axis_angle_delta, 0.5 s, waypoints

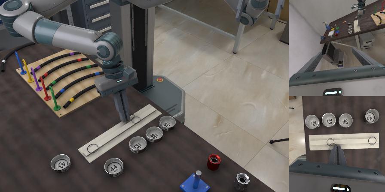R 520 -500 21, 24 0 -97, -10 -99 -3, 5. L 579 71 249, 45 -76 -47, -89 -32 -33, 128. Camera 1057 -833 687, -59 46 -67, 61 79 0

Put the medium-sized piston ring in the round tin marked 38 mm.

right position: 5.9 1.6 4.4; rotation: -0.70 -0.14 0.70 21.7; gripper: 0.6
left position: 0.0 0.0 0.0; rotation: -0.64 -0.75 -0.17 0.1
